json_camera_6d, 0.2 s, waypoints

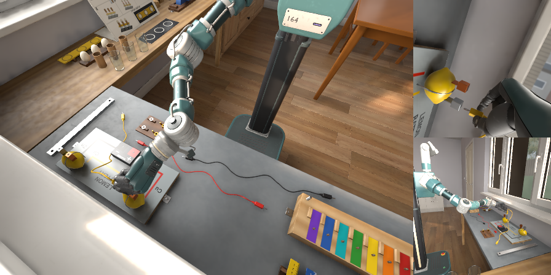R -235 119 510, -92 21 32, 2 86 -51, 1, tips 16 35 125, 17 57 125, 6 45 62, -10 43 56, -22 42 51. Base. Camera 636, 1 -56 -83
{"arm": {"position": [-0.235, 0.119, 0.510], "rotation": [0.381, 0.464, 0.800, 0.022, 0.860, -0.510], "gripper": 0.001, "thumb": [0.016, 0.035, 0.125], "index": [0.017, 0.057, 0.125], "middle": [0.006, 0.045, 0.062], "ring": [-0.010, 0.043, 0.056], "little": [-0.022, 0.042, 0.051]}, "base": [0.000, 0.000, 0.000]}

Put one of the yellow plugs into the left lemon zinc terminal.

{"arm": {"position": [-0.234, 0.122, 0.511], "rotation": [0.369, 0.474, 0.800, 0.022, 0.856, -0.517], "gripper": 0.000, "thumb": [0.016, 0.044, 0.122], "index": [0.018, 0.048, 0.122], "middle": [0.006, 0.045, 0.063], "ring": [-0.010, 0.043, 0.056], "little": [-0.021, 0.042, 0.051]}, "base": [0.000, 0.000, 0.000]}
